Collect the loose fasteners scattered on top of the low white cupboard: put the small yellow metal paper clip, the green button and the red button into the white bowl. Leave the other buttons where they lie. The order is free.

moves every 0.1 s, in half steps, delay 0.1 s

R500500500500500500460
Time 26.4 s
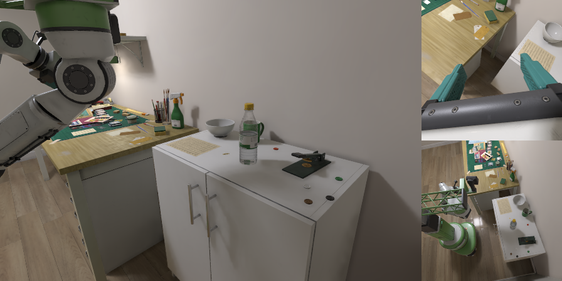C520 R385517454525559577595469493094e348558383

R503508508500502500460
R507520519499506503460
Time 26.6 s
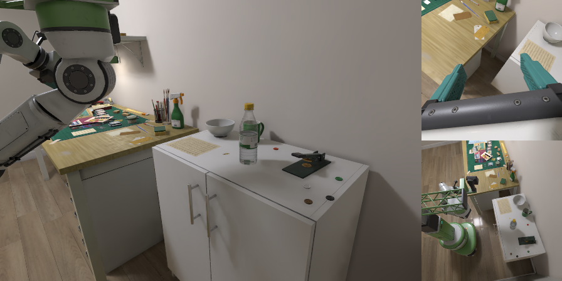C520 R385517454525559577595469493094e348558383

R516538537497510503500
R523554551496512506500
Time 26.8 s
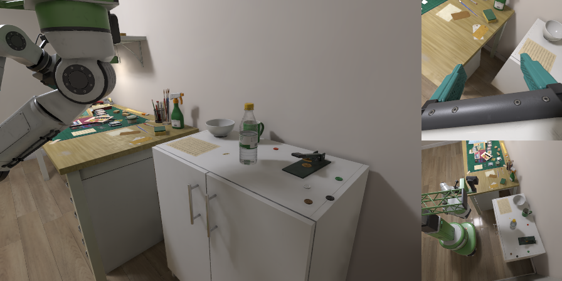C520 R386520457526560576595470490090e349560385

R535566560496516508460e534546541
R547572564496520508460e539548541
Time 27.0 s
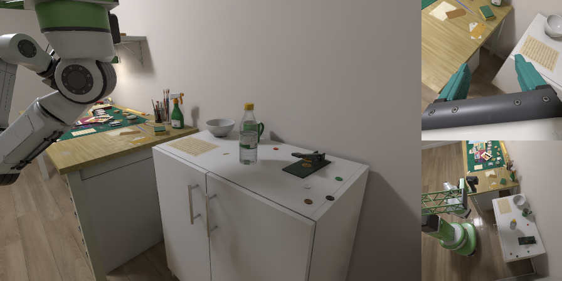C520 R388527463529561573595472486072e352564389

R559574562496522508463e544548544
R568572558497524510500e546544543
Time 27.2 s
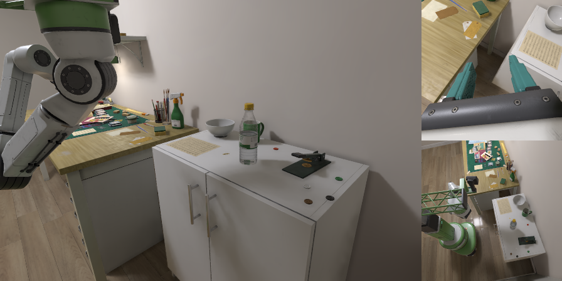C520 R394535470533563570594474479054e356569394

R578568550497524510500e541536536
R586564543499524509500e523520523
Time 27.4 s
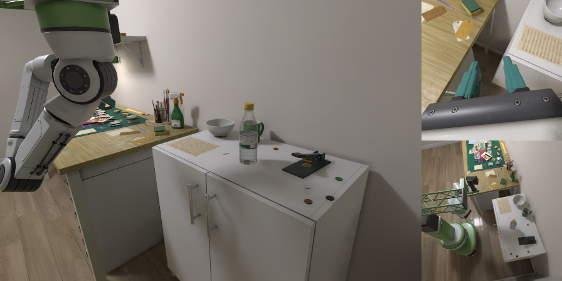C520 R401542476537565566593477471036e361574398

R593558534499526509500e509506518
R599552528499526509500e496496523
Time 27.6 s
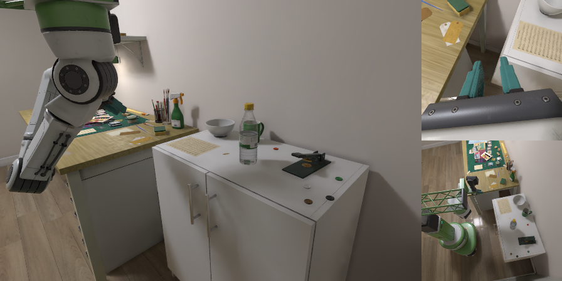C520 R411549480541567562590480462030e364577401

R605548519501526508500e497492533
R607544512501526508500e506496545
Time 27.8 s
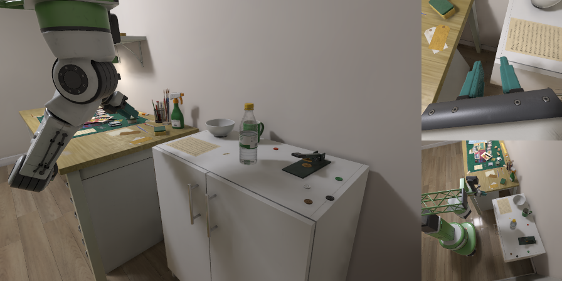C520 R422555483544569558587483454030e364576404

R609538507501528508500e496484555
R611532502503528508500e477458566
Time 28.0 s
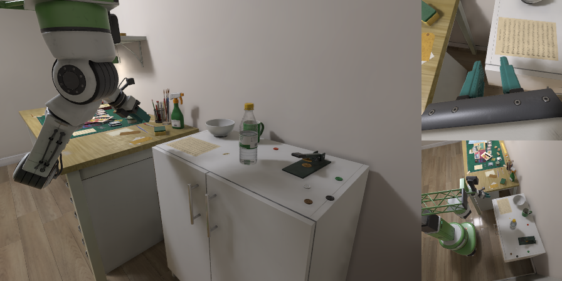C520 R433559484547570554583486445030e364576408

R613530495503528508500e467436580
R613526489503528508500e474422597
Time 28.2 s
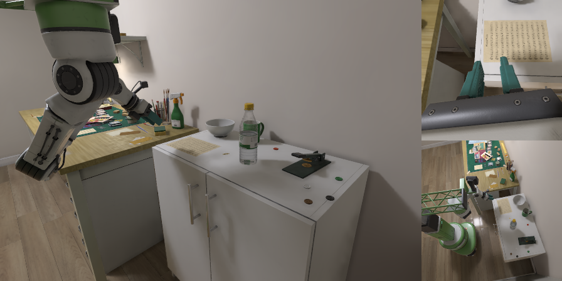C520 R445563485551571549577489437030e362572415

R613524484503528508500e490416612
R614522480503528508500e519434617
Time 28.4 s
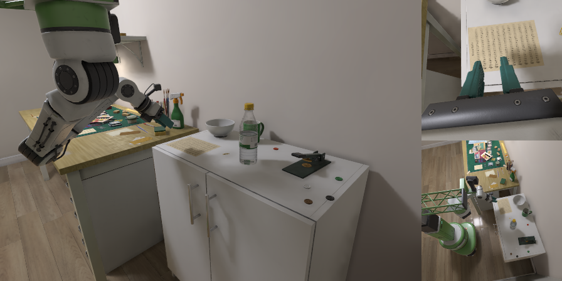C520 R457566483553572544570492429030e359564426

R614518475503530508500
R613516471503530508500
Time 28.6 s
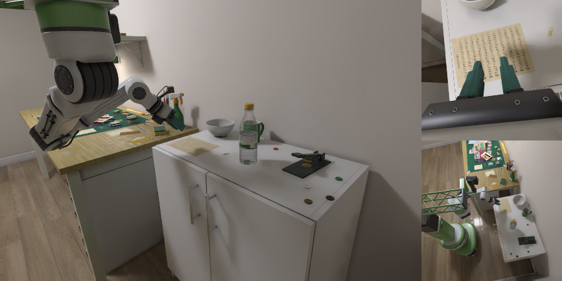C520 R470568481555574539563495422030e361557438

R611516466503530508500
R610518462503530508500
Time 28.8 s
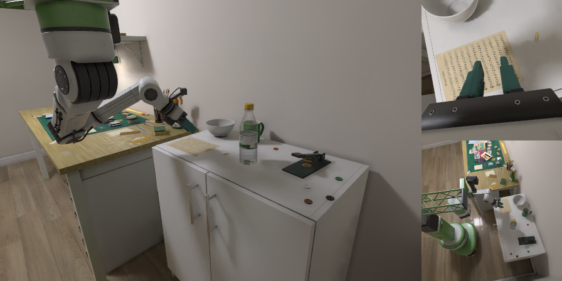C520 R482570478557575534554497416030e368555449

R606520459501530508500
R604524458499530509500e601498561
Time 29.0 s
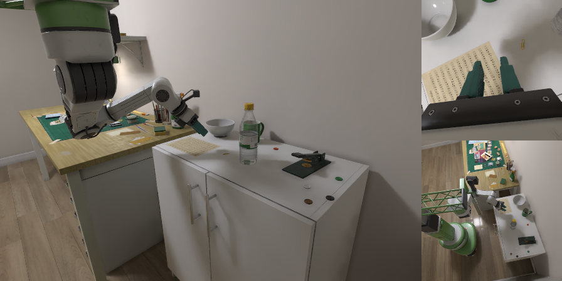C520 R493572474558577528544499410030e378554458

R593532457499528509500e591482556
R577542461497524510500e575472549
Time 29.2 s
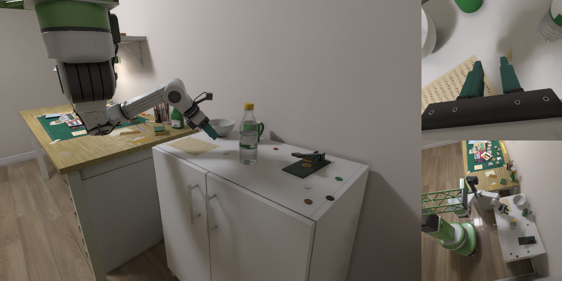C520 R504575469558579521534500406030e389553465

R552544473496518508500e553484528
R529540485498510505500e528492513
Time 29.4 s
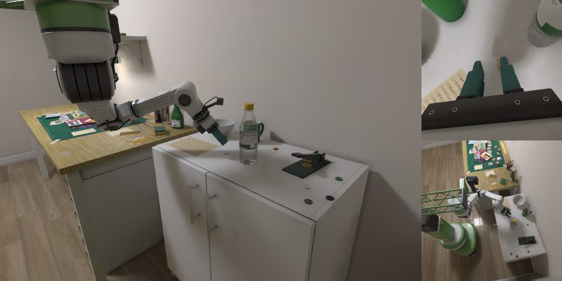C520 R512580466556581515526500403030e398550471

R511526494e509490507
R502512499
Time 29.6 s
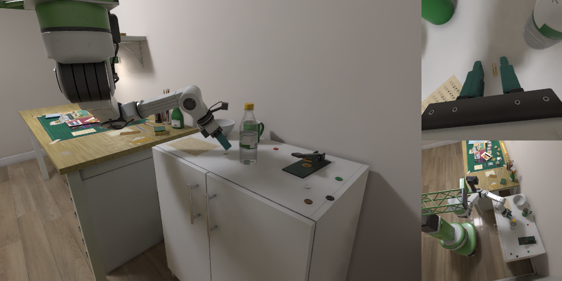C520 R514584464555582513523500403030e401550473

R498502501500500500500
hold
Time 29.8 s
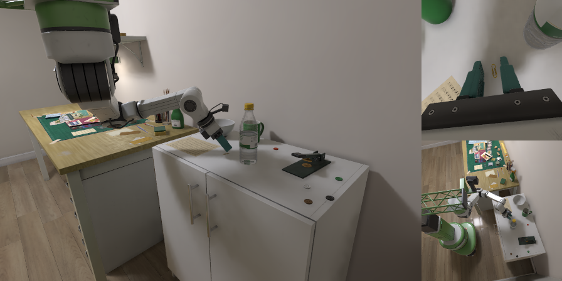C520 R514585464555582513523500403030e401549473

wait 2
R500500500
R502504499
R504508499
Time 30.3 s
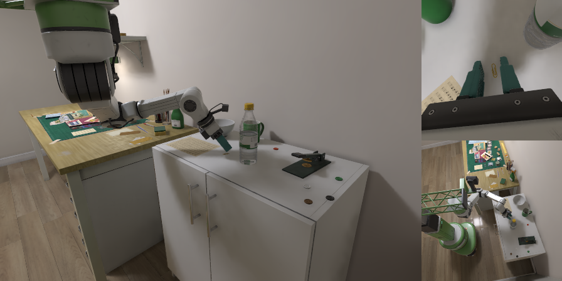C520 R514585465555582513523500403030e401549473

R504510499
R504510499e503496503
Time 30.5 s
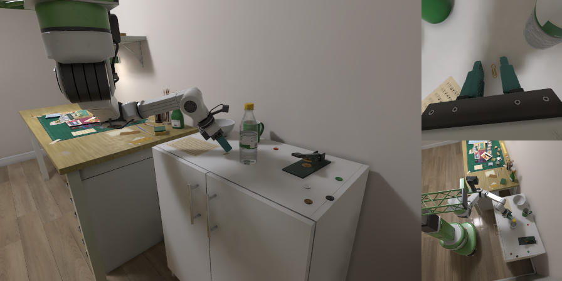C520 R515586464555582513523500403030e402549473

R504510501e505490507
R503510501e502488506
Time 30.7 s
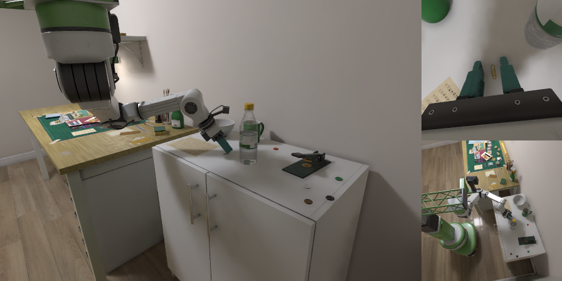C520 R515587464555582513523500403030e402549473

R502510499e501492504
R499510498e501490504
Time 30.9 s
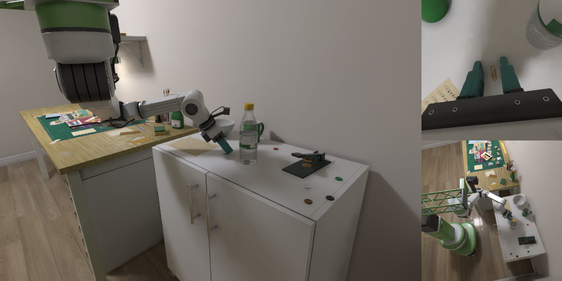C520 R515588465555582513523500403030e402548474

R499512498
R500512500
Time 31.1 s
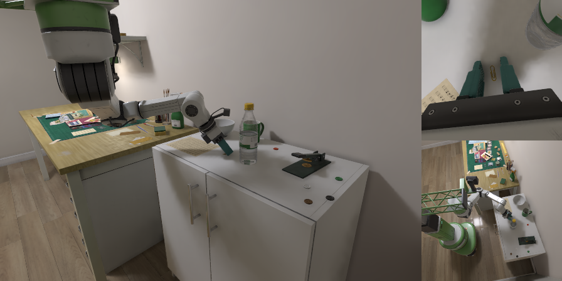C520 R515589464555582513523500403030e402547474

R500500500
hold
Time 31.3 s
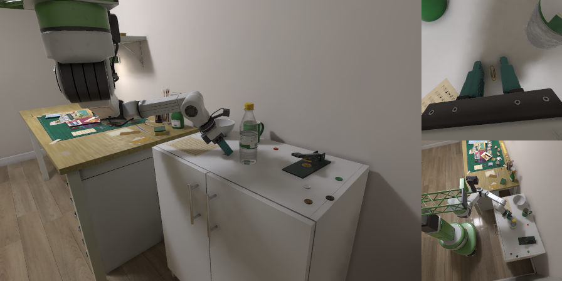C520 R515589464556582513523500403030e402547474

hold
hold
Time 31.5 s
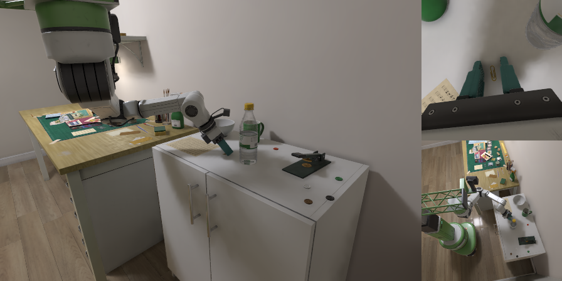C520 R516589464555582513523500403030e402546474

hold
hold
R500500500500500500470
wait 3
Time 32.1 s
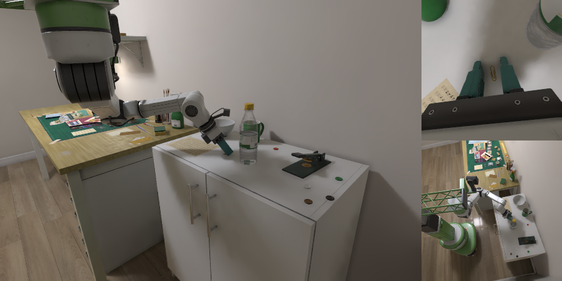C520 R516589464555582513523500403030e402546474

hold
hold
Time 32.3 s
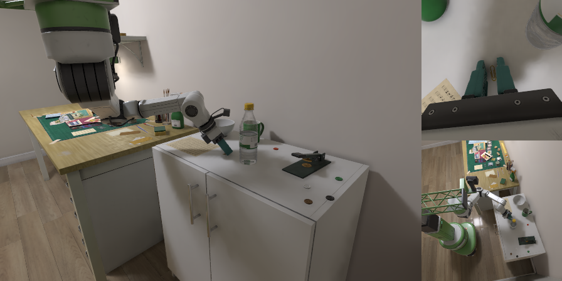C520 R516589464555582513523500403015e402546474

hold
hold
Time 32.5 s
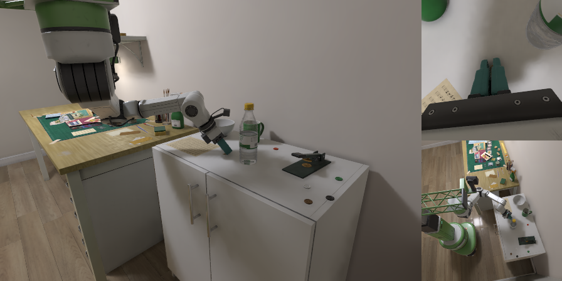C520 R515589464555582513523500403007e402546474

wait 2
R500492500499498503500
R499484503499496504500
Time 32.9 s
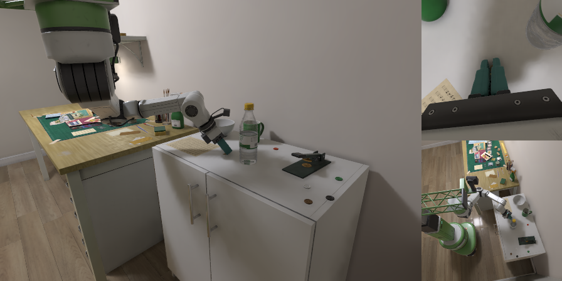C520 R515589465555582513523500403007e402546474

R501480508500494506500
R499478515500492506500
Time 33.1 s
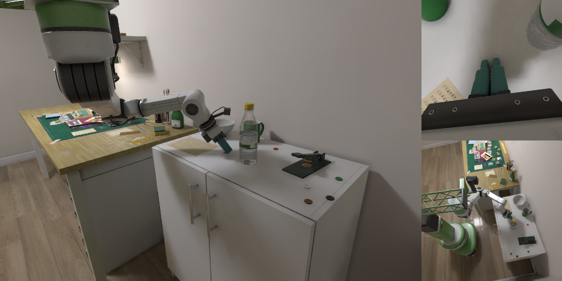C520 R515588465554583514525500403007e403545475

R499474522499492503500
R498470530498490501500
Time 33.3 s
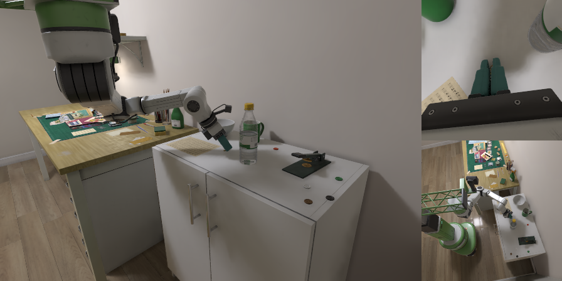C520 R515586466551584515527501404007e405543477

R499466543500488500500
R497460556500486500500
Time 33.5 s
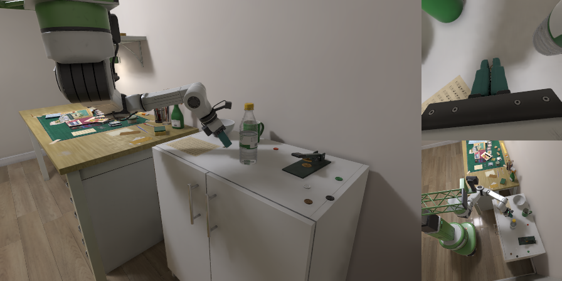C520 R515583469551585516530500405007e405541477

R496452572500482500500
R497446586500480500500
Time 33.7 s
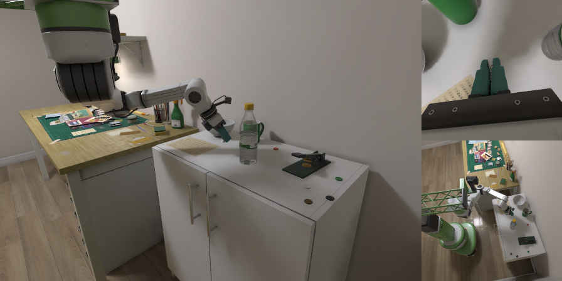C520 R515579475550585519535500406007e405538478

R496446595502480499500
R496450599502480499500
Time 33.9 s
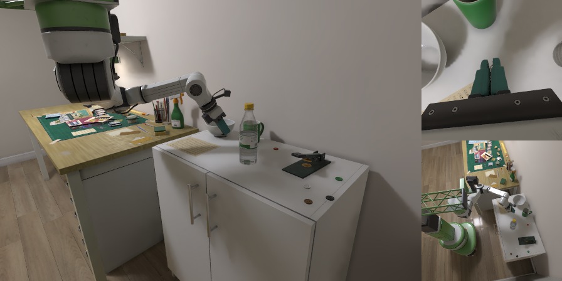C520 R515573484548585522542500409007e405535480

R496460606500482500500
R497476608500482500500
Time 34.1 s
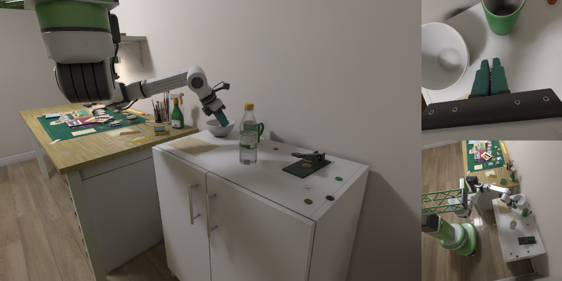C520 R514568495547585526549500413007e405531481

R500508604502484499500
R503536595502488499500
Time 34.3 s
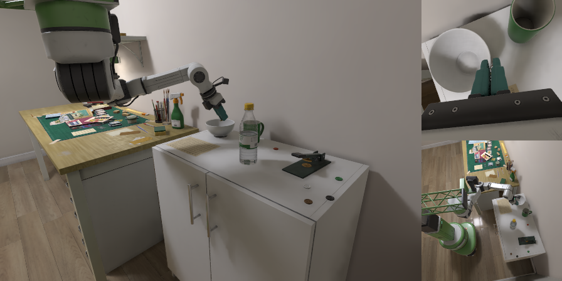C520 R514565503545585528553500415007e406529482

R506556574500492500500
R507560553500494500500
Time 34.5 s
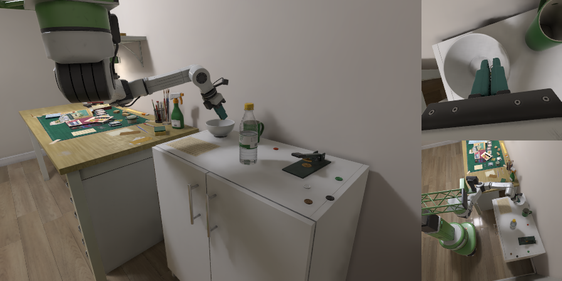C520 R514567514543585530557500418007e408530482

R508558533
R506552521
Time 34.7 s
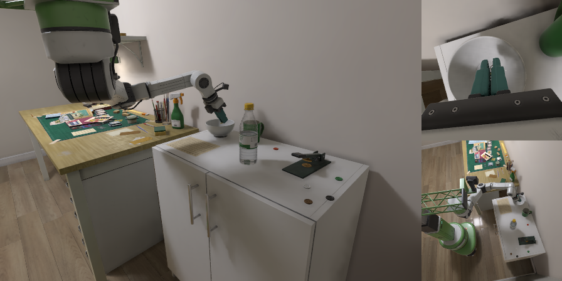C520 R515574523542585531560500420007e411533481

R505544515
R506534511502500499513
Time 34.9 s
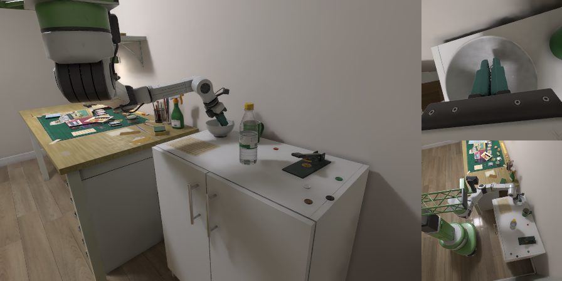C520 R515580525542585532560500420007e412536481

R504518505
R501506502
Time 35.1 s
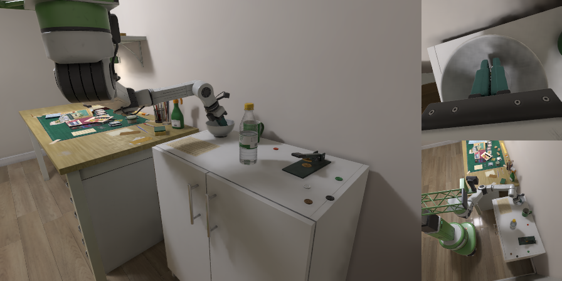C520 R516584527542585532560500420007e413538480

hold
hold
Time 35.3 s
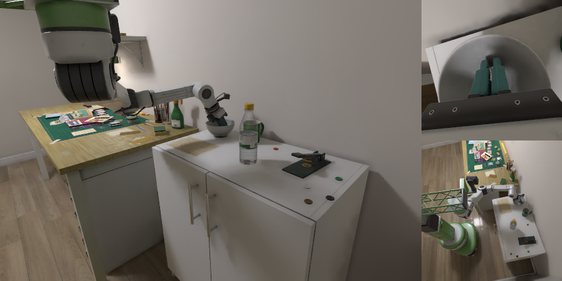C520 R516585527543585532560500420008e413538480

hold
hold
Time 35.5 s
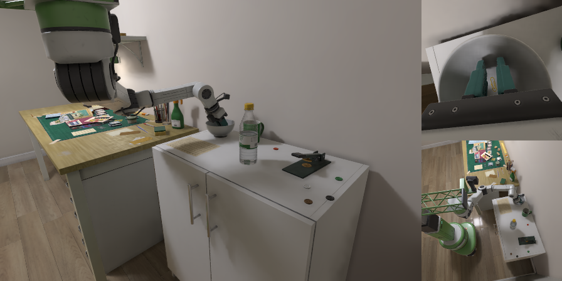C520 R516585527543584532560500420020e413538480

hold
R499482498500500500519
R500464494501500497500
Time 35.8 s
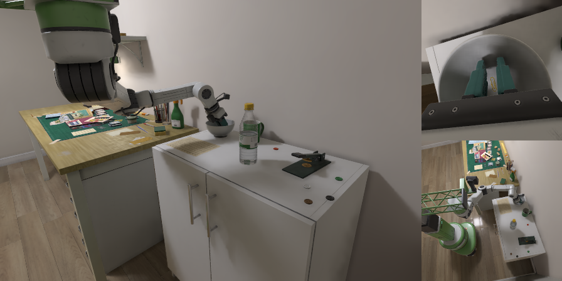C520 R516585527543585532560500420020e413538480

R503448490
R507442485501500497500
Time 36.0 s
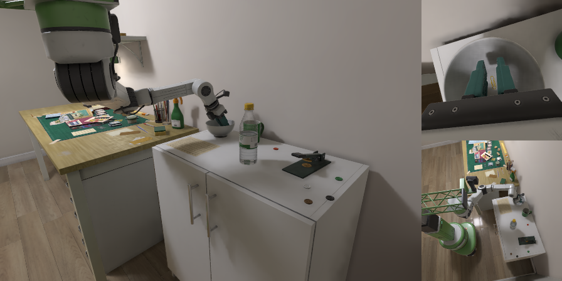C520 R516580526543584533560500420020e412537480

R519432472503502497500
R531428457504504494500
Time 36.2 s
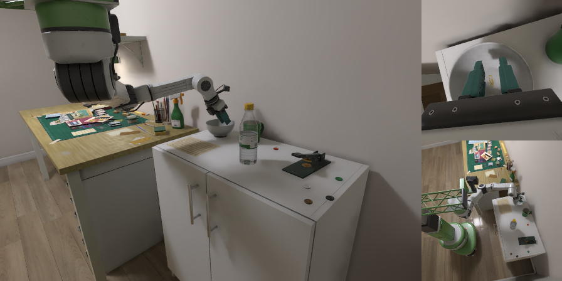C520 R517574524544583533560500420031e412534481

R547434442506506493500e519470510
R560446431505508492500e531474510
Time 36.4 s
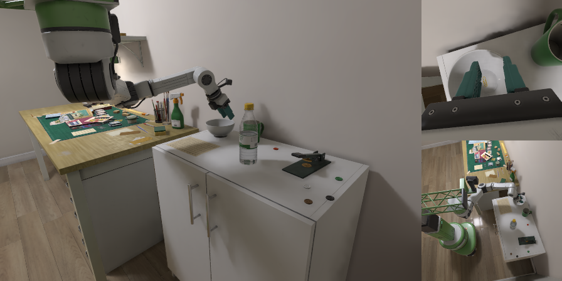C520 R521566519547582534559500419039e413531482

R569460421504510492500e546480509
R573472420502510495500
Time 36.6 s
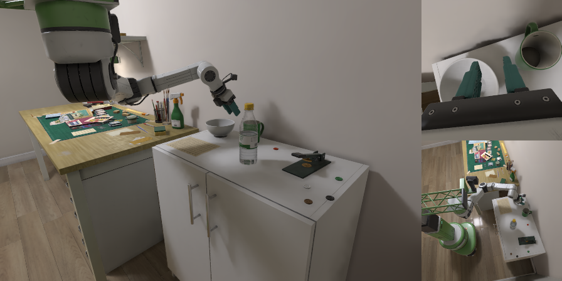C520 R526562514549580534557500418039e416528483

R577482419501512497500
R577488419500512500500
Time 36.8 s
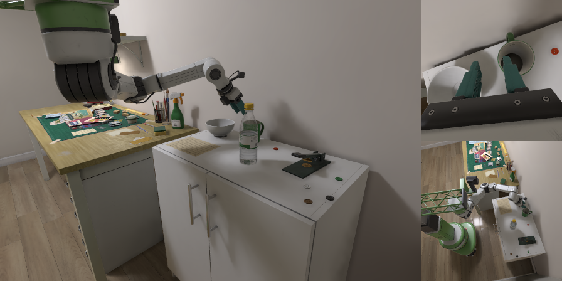C520 R534559505552579533554500416039e422527484

R577496421499512503500
R578502422498514505500
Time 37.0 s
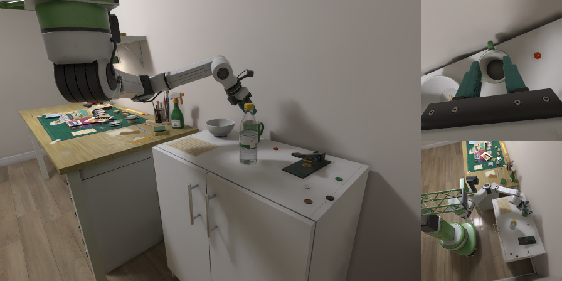C520 R544557494554579530549500413039e429526484

R575520426495514510500
R570540430494514513500
